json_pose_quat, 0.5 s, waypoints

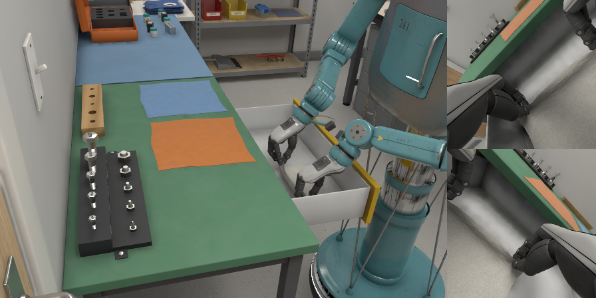R 400 -98 729, 0 0 -100, 100 -1 0, 0, tips 15 36 124, 21 48 125, 4 46 125. L 396 92 728, 0 0 -100, -100 0 0, 0, tips 16 -45 124, 21 -58 125, 4 -56 125. Base. Camera 868 876 1430, -24 -81 -53, -96 26 4
{"right": {"position": [0.400, -0.098, 0.729], "rotation": [0.002, -0.709, -0.705, 0.001], "gripper": 0.000, "thumb": [0.015, 0.036, 0.124], "index": [0.021, 0.048, 0.125], "middle": [0.004, 0.046, 0.125]}, "left": {"position": [0.396, 0.092, 0.728], "rotation": [0.001, -0.708, 0.706, 0.001], "gripper": 0.000, "thumb": [0.016, -0.045, 0.124], "index": [0.021, -0.058, 0.125], "middle": [0.004, -0.056, 0.125]}, "base": [0.000, 0.000, 0.000]}

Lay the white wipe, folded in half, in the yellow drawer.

{"right": {"position": [0.411, -0.098, 0.721], "thumb": [0.017, 0.052, 0.118], "index": [0.020, 0.036, 0.120], "middle": [0.005, 0.041, 0.122]}, "left": {"position": [0.407, 0.093, 0.720], "thumb": [0.016, -0.059, 0.118], "index": [0.021, -0.049, 0.122], "middle": [0.005, -0.053, 0.124]}}
